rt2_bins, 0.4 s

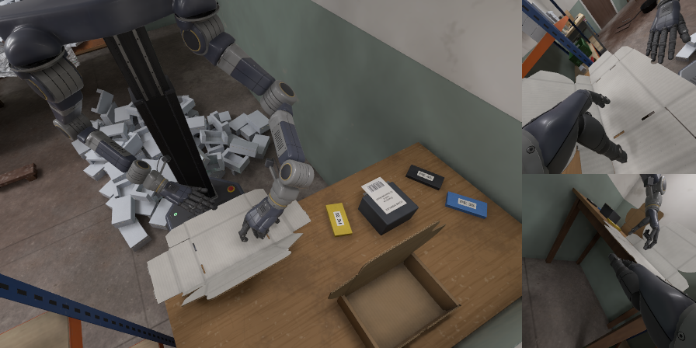R 292 -27 768, 26 23 -94, 70 62 35, 28, tips 56 104 74, 26 140 101, 4 154 102, -18 145 98, -40 121 88. L 554 131 885, 3 -1 -100, 0 100 -1, 96, tips 15 9 124, 24 -103 125, 6 -103 125, -10 -40 66, -21 -40 59. Base. Camera 913 18 1643, -57 22 -79, 45 89 -8

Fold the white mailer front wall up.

0 129 128 128 128 128 128 182 128 128 128 128 128 128 128 128 128 128 128 128 128 128 128 123 126 115 128 128 130 0 128 128 128 128 128 128 128 128 128 128 128 128 128 128 128 128 128 128
